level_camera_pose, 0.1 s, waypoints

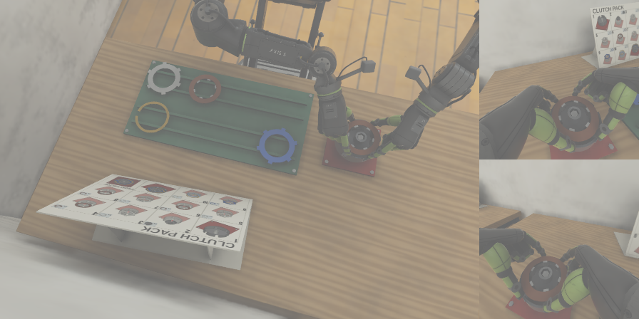R 274 805 321, 55 83 -14, -20 -3 -98, 61, tips 14 -6 124, 14 95 125, 6 44 66, -10 41 59, -22 40 53. L 333 804 307, -50 86 8, 22 3 98, 59, tips 14 5 125, 14 -94 126, 6 -44 66, -10 -42 59, -22 -41 54. Base. Camera 881, -3 95 30, 100 3 0
R569701330555583486480497402061t500500500i500500500m500500500r500500500l500500500 L583701327450586508522503598059t500500500i500500500m500500500r500500500l500500500 B500500500

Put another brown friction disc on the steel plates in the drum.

R568701330555583486479497402067t501495499i501507500m500499501r500500501l501500501 L583701327450586508522503598062t500502499i500497500r501500500
